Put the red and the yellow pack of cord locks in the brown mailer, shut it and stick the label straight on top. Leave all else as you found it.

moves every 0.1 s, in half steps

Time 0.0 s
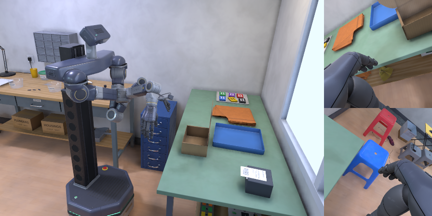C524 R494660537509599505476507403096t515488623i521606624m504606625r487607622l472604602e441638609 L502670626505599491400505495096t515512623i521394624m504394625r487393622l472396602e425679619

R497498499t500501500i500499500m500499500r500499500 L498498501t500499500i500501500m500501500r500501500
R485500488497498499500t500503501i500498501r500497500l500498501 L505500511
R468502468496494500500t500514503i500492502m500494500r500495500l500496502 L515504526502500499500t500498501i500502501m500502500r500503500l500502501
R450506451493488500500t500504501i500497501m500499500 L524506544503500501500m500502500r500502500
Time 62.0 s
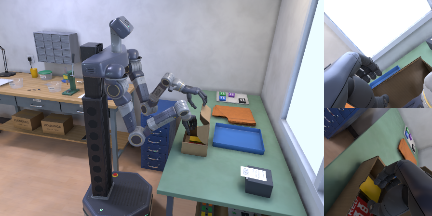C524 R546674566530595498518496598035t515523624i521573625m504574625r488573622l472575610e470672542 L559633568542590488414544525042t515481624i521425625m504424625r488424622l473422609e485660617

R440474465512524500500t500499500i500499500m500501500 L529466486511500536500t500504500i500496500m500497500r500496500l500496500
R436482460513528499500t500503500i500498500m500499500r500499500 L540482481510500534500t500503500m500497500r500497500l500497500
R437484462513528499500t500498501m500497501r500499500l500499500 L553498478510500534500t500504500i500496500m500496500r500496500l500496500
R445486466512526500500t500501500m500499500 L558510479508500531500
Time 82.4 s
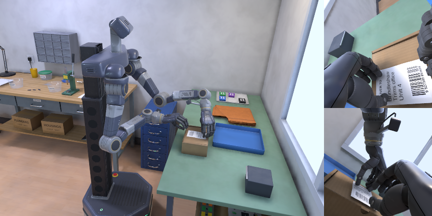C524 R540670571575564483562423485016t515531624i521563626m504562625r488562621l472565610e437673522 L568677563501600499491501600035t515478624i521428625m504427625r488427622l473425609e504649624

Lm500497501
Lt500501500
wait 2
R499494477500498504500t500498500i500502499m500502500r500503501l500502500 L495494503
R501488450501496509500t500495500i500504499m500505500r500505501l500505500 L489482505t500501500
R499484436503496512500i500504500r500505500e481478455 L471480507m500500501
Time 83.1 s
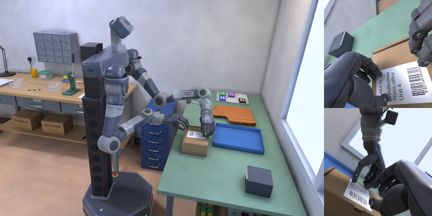C524 R540669565573567484565426486020t515529624i521564625m504564625r488565622l472567610e435671518 L568676564500600499491501600037t515479624i521428625m504425626r488427622l473425609e504649624

R497482433501498513500t500496500i500504500m500504500r500504500l500504500e479474456 L455486512m500502499
R497482433501496513500t500496500i500504500m500504500r500504500l500504500e475474461 L457498514
R499482432503496512500t500496500i500504500m500504500r500504500l500504500e475474464 L469508511m500502499
R501482431503498512500t500495500i500505500m500504500r500505500l500504500e479472464 L484518505
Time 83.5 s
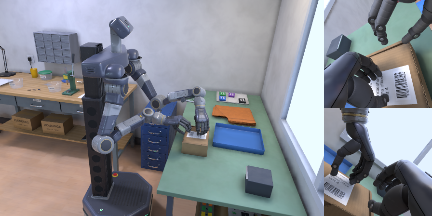C524 R540666550566574487573433486030t515524624i521569625m504570625r487570622l472572610e430665508 L559675566501600499491501600037t515479624i521428625m504427625r488427622l473425609e499655625

R500484429501498513500t500496500i500504500m500504500r500504500l500504500e483466459 L497518502
R499484432501496513500t500495500i500505500m500505500r500504500l500504500e486460452 L498512501
R497482433501496513500m500504500r500504500l500504500e491452446
R499482432503496512500t500495500i500504500m500505500r500505500l500505500e495438441 L495488503
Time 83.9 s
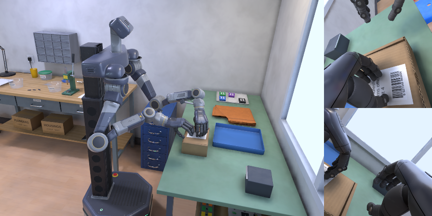C524 R540662534558581490580441488041t515519624i521575625m504575625r487575622l472577610e426655498 L559678566500600499491501600036t515479624i521428625m504428625r488427622l473425609e498656626

R500484433503498512500t500496500i500504500r500504500e494432442 L492476505
R499484439503498512500t500495500i500504500m500504500r500504500l500504499e491446460 L474478507
R498486449502498511500e489468479 L455492512
R498490471502498506500e495486492 L457504514
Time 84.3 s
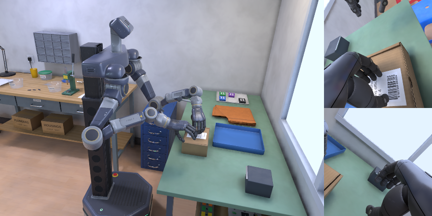C524 R540659519550586493585449488051t515514624i521579625m504580625r487580622l472582609e424643488 L553674567500600499491501600037t515479624i521428625m504428625r488427622l473425609e495659627

Re499498498 L469510511
L484518505
L494520502
L498512501
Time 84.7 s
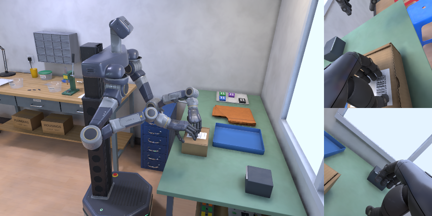C524 R540659518549587493586450488052t515513624i521580625m504580625r487581622l472583609e424643488 L549678568500600499491501600037t515479624i521428625m504428625r488427622l473425609e492662628

L498504501
hold
hold
L498480504t501499500e503492491
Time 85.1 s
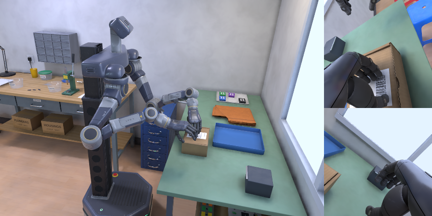C524 R540659518549587493586450488052t515513624i521580625m504580625r487581622l472583609e424643488 L549678568500600499491501600037t515480624i521428625m504428625r488427622l473425609e492662628

L498458508498498501500t501500500i500499500m500497500r500499500l500499500e509488487
L501452531494492499500t500501500m500498500
L501456557491486497500t500503500i500497500m500497500r500497500l500498500
L503466582485482495500
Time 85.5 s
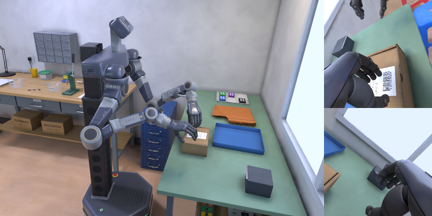C524 R540659518549587493586450488052t515513624i521580625m504580625r487581622l472583609e424643488 L550668576502600494483506598040t515481624i521426625m504425625r488425622l473423609e491662629

L503474598483478496500t500503500i500496500m500497500r500496500l500497500
L501478602482476495500
L501478602482476495500t500504500i500497500m500497500r500497500l500496500
L503478600483476496500t500503500
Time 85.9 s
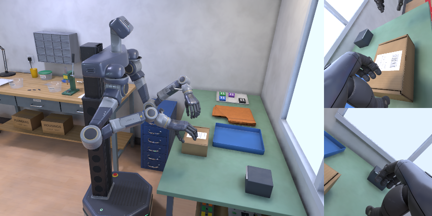C524 R540659518549587493586450488052t515513624i521580625m504580625r487581622l472583609e424643488 L551663596508598482468519593046t515484624i521422625m504422625r488422622l473420609e485668638

L503478598483476496500t500503500i500497500m500497500r500497500l500497500
L502482584485478495500
L500486567491484497500
L499492536494492499500
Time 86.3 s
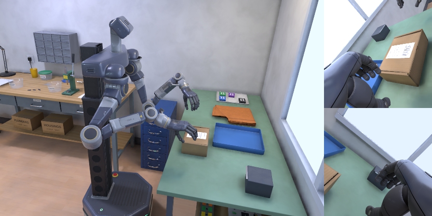C524 R540659518549587493586450488052t515513624i521580625m504580625r487581622l472583609e424643488 L552659615515595473454531583052t515486624i521420625m504420625r488419622l473417609e481671643

L499498510
hold
hold
hold
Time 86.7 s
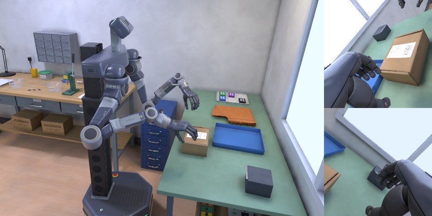C524 R540659518549587493586450488052t515513624i521580625m504580625r487581622l472583609e424643488 L552659615515595473454531583052t515486624i521420625m504420625r488419622l473417609e481671643

hold
hold
hold
hold
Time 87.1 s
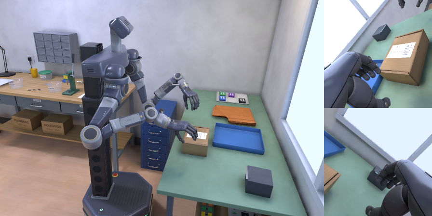C524 R540659518549587493586450488052t515513624i521580625m504580625r487581622l472583609e424643488 L552659615515595473454531583052t515486624i521420625m504420625r488419622l473417609e481671643

hold
hold
hold
hold
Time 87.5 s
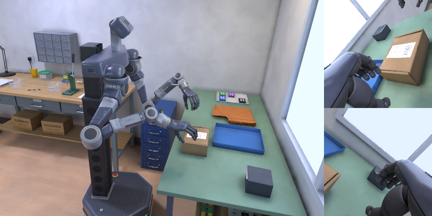C524 R540659518549587493586450488052t515513624i521580625m504580625r487581622l472583609e424643488 L552659615515595473454531583052t515486624i521420625m504420625r488419622l473417609e481671643

done
